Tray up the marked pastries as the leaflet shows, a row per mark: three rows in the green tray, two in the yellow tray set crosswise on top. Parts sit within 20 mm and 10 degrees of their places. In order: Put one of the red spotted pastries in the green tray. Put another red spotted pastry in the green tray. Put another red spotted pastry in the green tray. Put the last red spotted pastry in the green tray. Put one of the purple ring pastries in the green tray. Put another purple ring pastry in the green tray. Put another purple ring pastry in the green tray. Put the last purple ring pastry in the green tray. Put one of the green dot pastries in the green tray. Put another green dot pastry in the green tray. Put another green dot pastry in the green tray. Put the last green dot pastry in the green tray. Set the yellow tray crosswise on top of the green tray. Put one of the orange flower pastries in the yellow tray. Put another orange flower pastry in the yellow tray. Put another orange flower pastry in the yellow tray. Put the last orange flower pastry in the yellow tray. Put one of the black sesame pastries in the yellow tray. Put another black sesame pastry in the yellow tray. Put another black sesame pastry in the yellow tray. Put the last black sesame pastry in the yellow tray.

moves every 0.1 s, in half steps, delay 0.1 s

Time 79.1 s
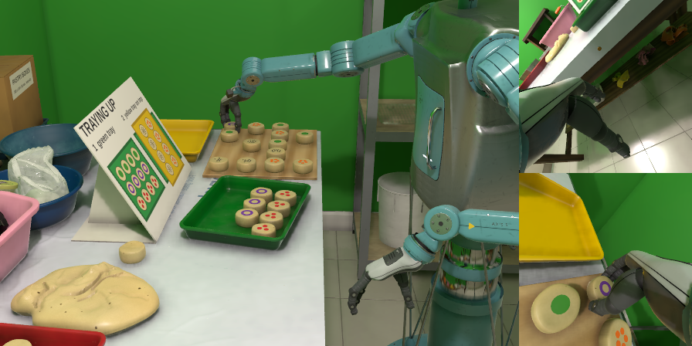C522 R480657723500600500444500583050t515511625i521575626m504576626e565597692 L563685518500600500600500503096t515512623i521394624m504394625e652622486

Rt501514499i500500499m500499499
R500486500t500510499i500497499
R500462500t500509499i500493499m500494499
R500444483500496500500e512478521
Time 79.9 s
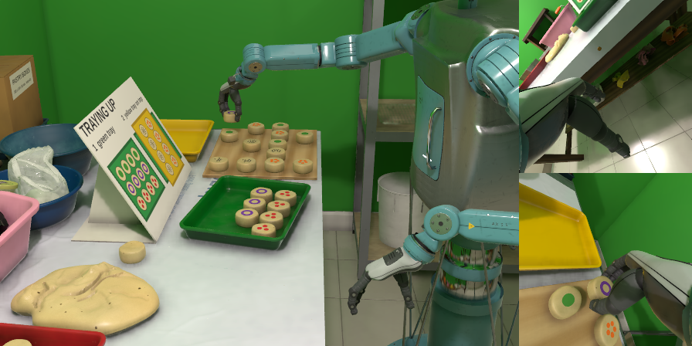C522 R480644712499600501436499577044t515516624i521576625m504575625e570594697 L563685518500600500600500503096t515512623i521394624m504394625e652622486

R506502390498476499500
R507502388498474499500
R506500390498472499500t500509499i500494500m501496500
R505500392500472500500
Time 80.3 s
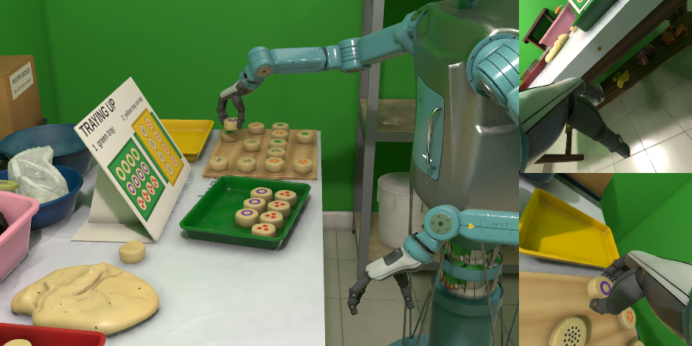C522 R482644688499600500423499564043t516517624i521575625m504575625e571597696 L563685518500600500600500503096t515512623i521394624m504394625e652622486

R505500392501472498500e484510484
R506500390499472497500e481508481
R505500392498472499500
R505500392500470500500
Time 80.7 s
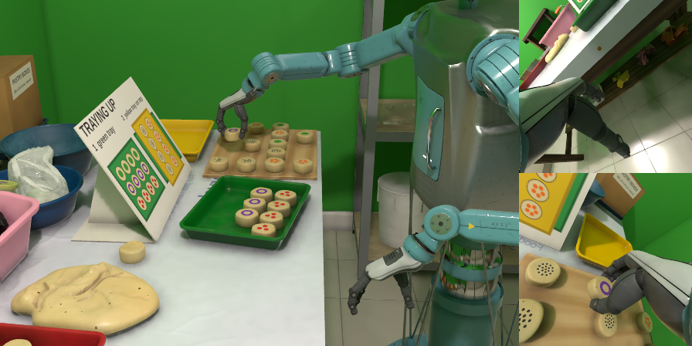C522 R483644665500600500411500546042t515517624i521574626m505574625e567599692 L563685518500600500600500503096t515512623i521394624m504394625e652622486

R505500392500470500500
R506500390498470499500t501510499i499494499m500495499
R506500390498470499500
R505500392500470500500t501509499e469508460
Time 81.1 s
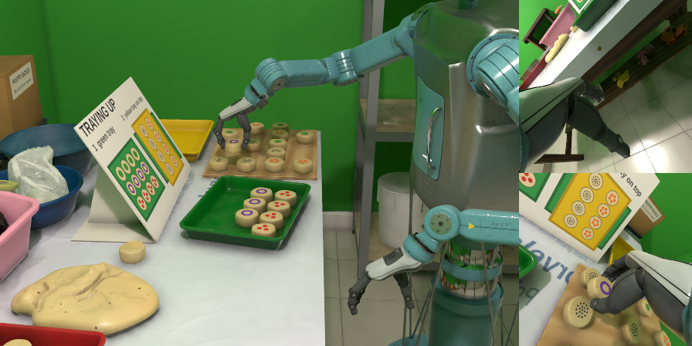C522 R484644641500600500403500526041t516518624i521574626m505573625e561604684 L563685518500600500600500503096t515512623i521394624m504394625e652622486

R505498392500470500500
R505498392498470499500i500495499
R505500392498470499500
R505500392500470500500
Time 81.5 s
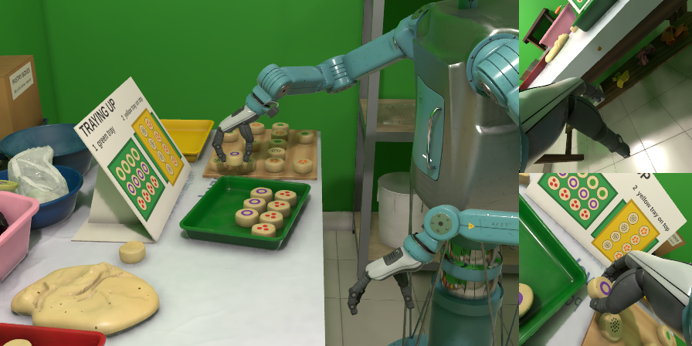C522 R486644615500600500400500501040t516518625i521573625m505573625e555605673 L563685518500600500600500503096t515512623i521394624m504394625e652622486

R505500392500472500500
R507500393500472500500e473500438
R507500393499472502500e473496436
R505498392497474501500e475496432
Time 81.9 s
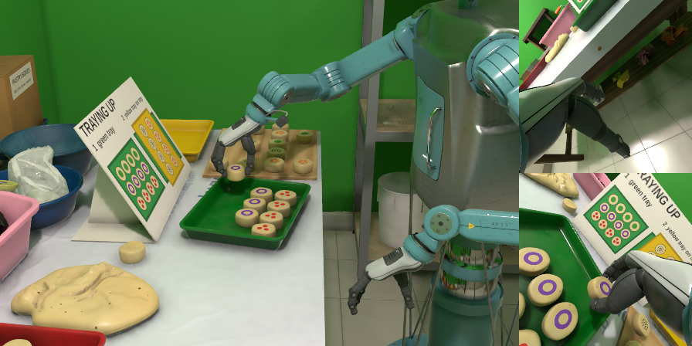C522 R487644592500600500402500480040t516518625i521573625m505573625e549606659 L563685518500600500600500503096t515512623i521394624m504394625e652622486

R505500392498474499500t501510498i500495499e479496427
R505500392500474500500m499496499e482492422
R507502393499476502500e486490419
R507506399497480501500t500509499e491490423
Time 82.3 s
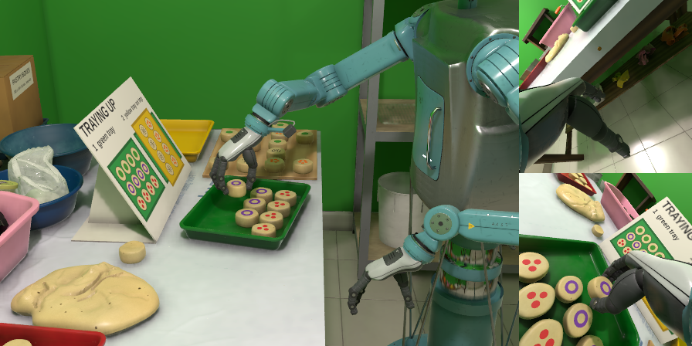C522 R488644571500600500407500464039t516519624i521573625m504573625e545604642 L563685518500600500600500503096t515512623i521394624m504394625e652622486

R505508413498482499500
R503508436500488500500
R504512459499494502500
R503510480
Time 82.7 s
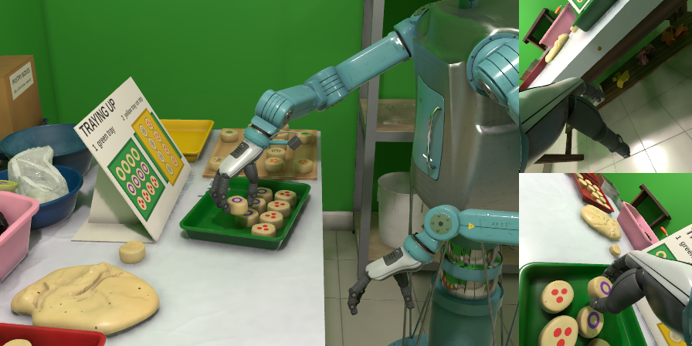C522 R489647554500600500412500453039t516519624i521573625m504572625e544603630 L563685518500600500600500503096t515512623i521394624m504394625e652622486

R500506494
hold
hold
hold
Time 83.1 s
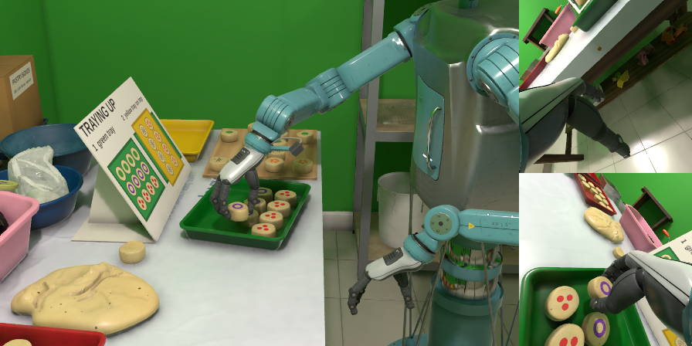C522 R489647553500600500412499453039t516519624i521573625m504572625e545603629 L563685518500600500600500503096t515512623i521394624m504394625e652622486

R500532500
R499562502
R502558501
R500534500
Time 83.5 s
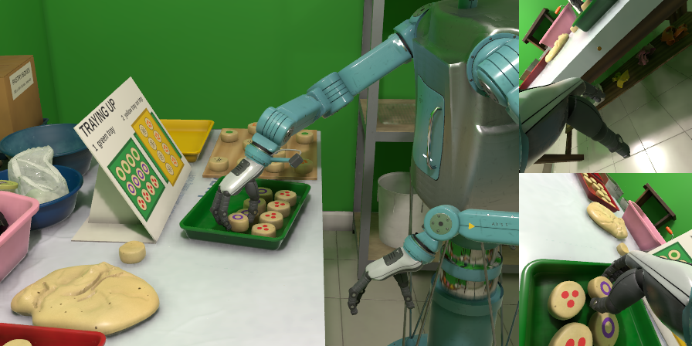C522 R489657553500600500412500453039t516519624i521573625m504572625e547606628 L563685518500600500600500503096t515512623i521394624m504394625e652622486

R500514500
hold
hold
Rt499507499i500496499m500497499
Rt500502500i500499500m500499500
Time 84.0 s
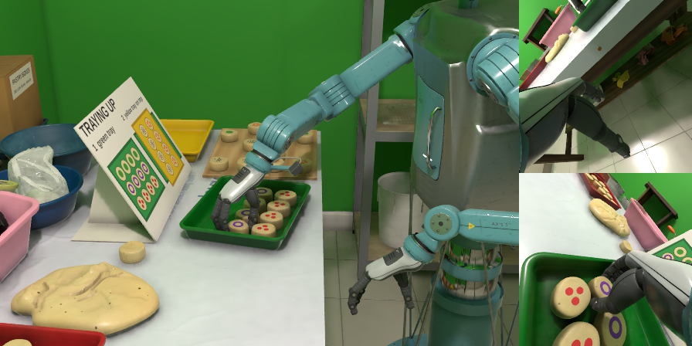C522 R489659553500600500412499453039t516519624i521573625m504572625e548607628 L563685518500600500600500503096t515512623i521394624m504394625e652622486

Rt500499500i500501500m500501500
Rt500499500i500501500m500502500
Rt500498500i500502500m500502500
Rt500498500i500502500m500502500
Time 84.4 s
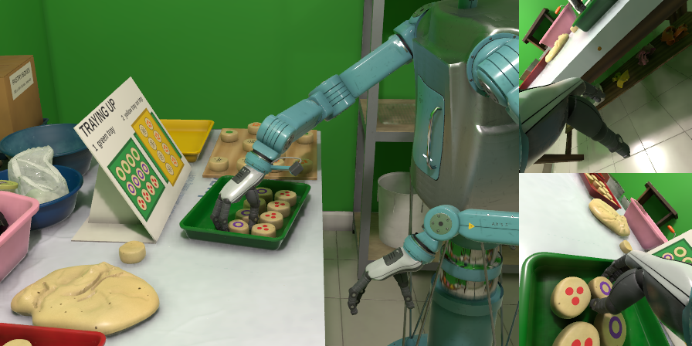C522 R489659553500600500412499453043t516516625i521575625m503574625e548607628 L563685518500600500600500503096t515512623i521394624m504394625e652622486

Rt500495500i500505500m500506500
Rt500491500i500510500m500511500
Ri500509500
Rt500496500
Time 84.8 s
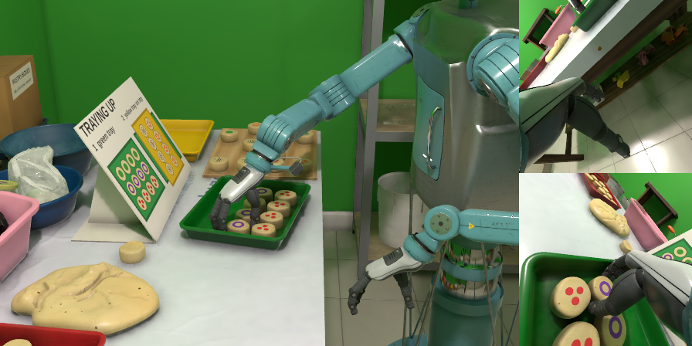C522 R489659553500600500412499453062t515508625i521585625m503585625e548607628 L563685518500600500600500503096t515512623i521394624m504394625e652622486

Rm501502500
hold
R500496500
R500474500
R501446503500502500500
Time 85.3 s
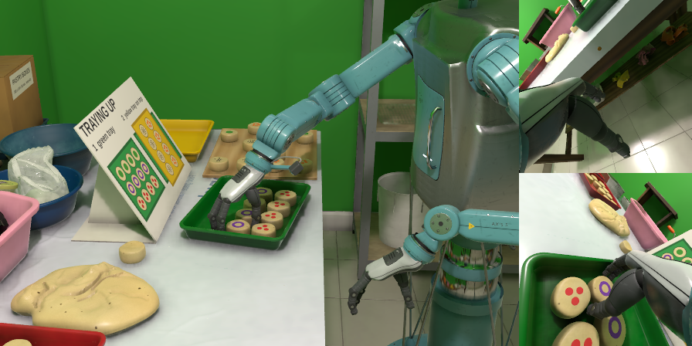C522 R489655553499600500412499453064t515507625i521586625m504586625e547607629 L563685518500600500600500503096t515512623i521394624m504394625e652622486

R504420514500510500500
R505408534501518498500e479472531
R512426563501524498500e484482554
R517450591500526500500
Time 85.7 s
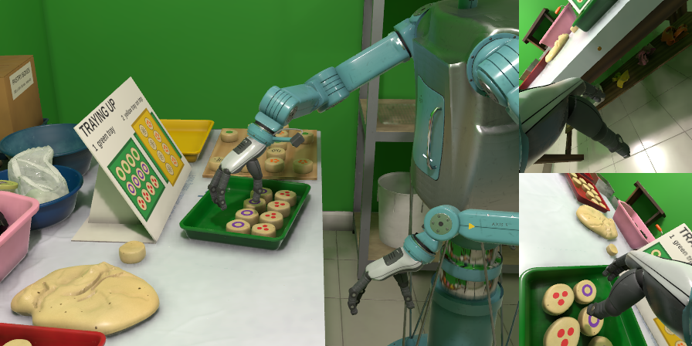C522 R491639560500600499407499464064t515507625i521586625m504586625e544602636 L563685518500600500600500503096t515512623i521394624m504394625e652622486

R521476606500528500500
R521492611503530499500
R523500612503532499500
R523502612501532498500
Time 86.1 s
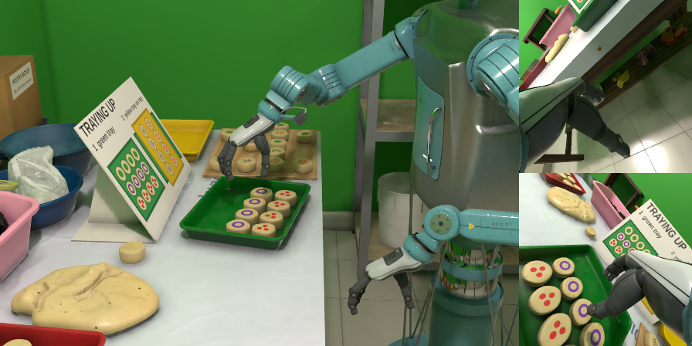C522 R495636583499600500401499485064t515507625i521586625m504586625e547606653 L563685518500600500600500503096t515512623i521394624m504394625e652622486

R522502613501534498500e528506579
R522502613501534498500e531500576
R522502613501534498500e536500574
R522502613503536499500e539498571
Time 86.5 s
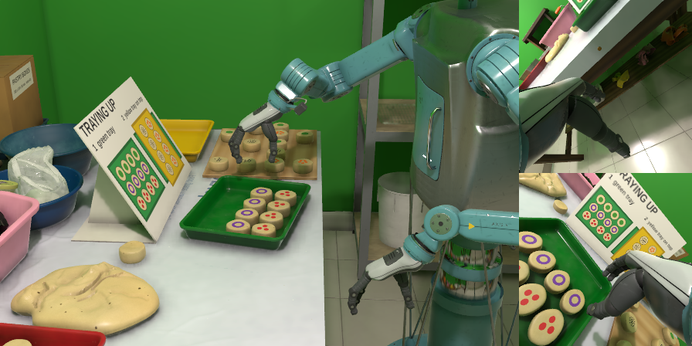C522 R501636610499600499401499512064t515507625i521586625m504586625e554607670 L563685518500600500600500503096t515512623i521394624m504394625e652622486

R522502613503536499500
R521502611501534498500
R521502611501534498500
R523500612503534499500
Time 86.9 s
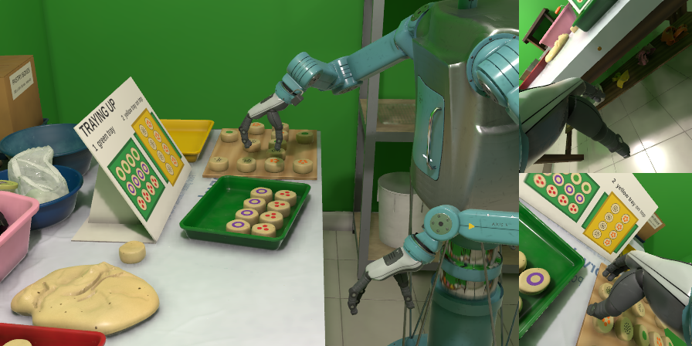C522 R505636631500600499406500534064t515507625i521586625m504586625e564606685 L563685518500600500600500503096t515512623i521394624m504394625e652622486

R523500612502532501500
R523502612500532500500e554468563
R521504611501532498500e554462559
R522508609501530498500e556460553
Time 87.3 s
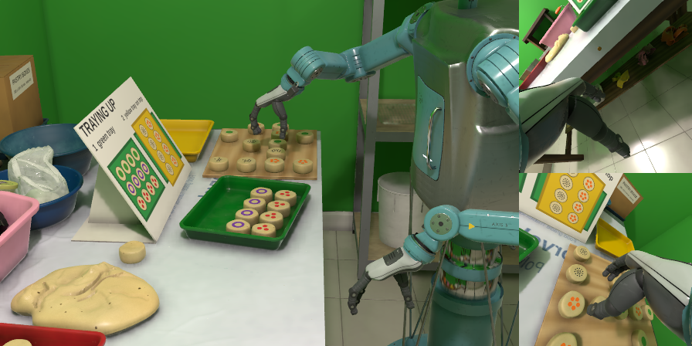C522 R509637655500600500417500556064t515507625i521586625m504586625e576599698 L563685518500600500600500503096t515512623i521394624m504394625e652622486

R522516609500528500500
R519526604500526500500
R518540584502524501500
R513552561502520501500
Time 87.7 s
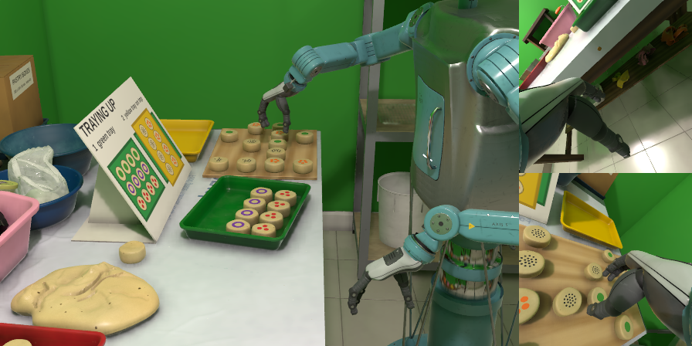C522 R514642677500600500430500571064t515507625i521586625m504586625e588592707 L563685518500600500600500503096t515512623i521394624m504394625e652622486

R507546534
R502532513500504500500
R501516503
hold
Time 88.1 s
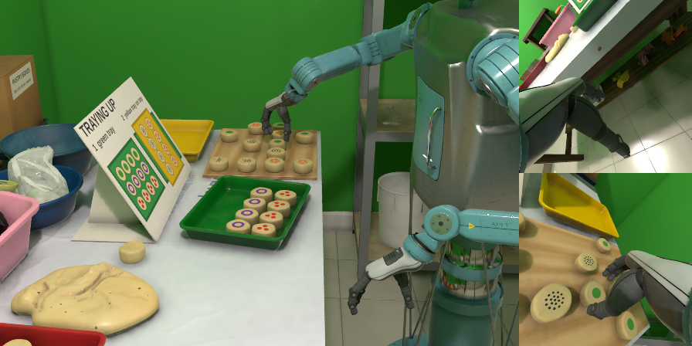C522 R515650681500600500433500575064t515507625i521586625m504586625e590593707 L563685518500600500600500503096t515512623i521394624m504394625e652622486

R500500500
hold
R500504500t500497500i500503500m500503500
R500522500
R499540502
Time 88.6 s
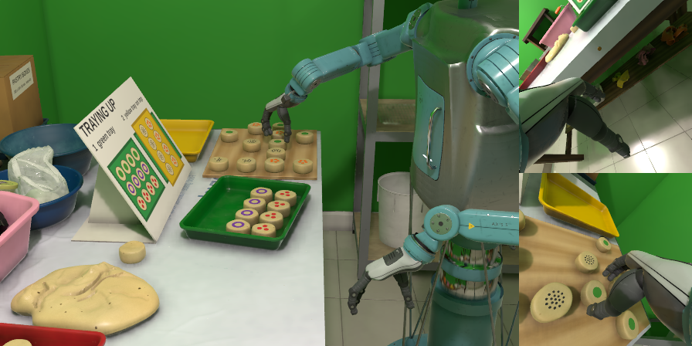C522 R515653681500600500433500575068t515505625i521589625m504589625e590593707 L563685518500600500600500503096t515512623i521394624m504394625e652622486

R499536502
R500522500
R501510498
hold
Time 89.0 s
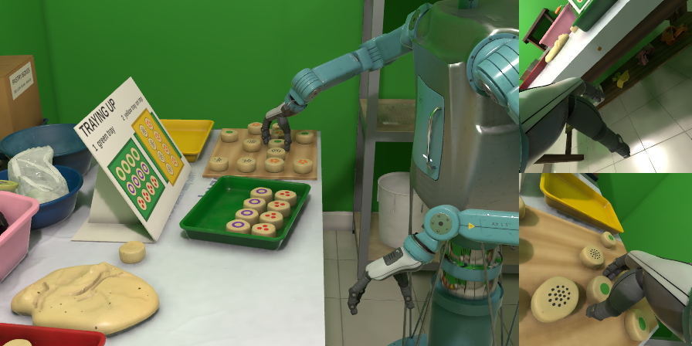C522 R515657681500600500433500575069t515505625i521589625m504589625e590596706 L563685518500600500600500503096t515512623i521394624m504394625e652622486

hold
Rt500502500i500497500m500497500
Rt500508500i500492500m500492500
Rt500511500i500488500m500488500
Rt500511500i500488500m500488500
Rt500510500i500488500m500488500
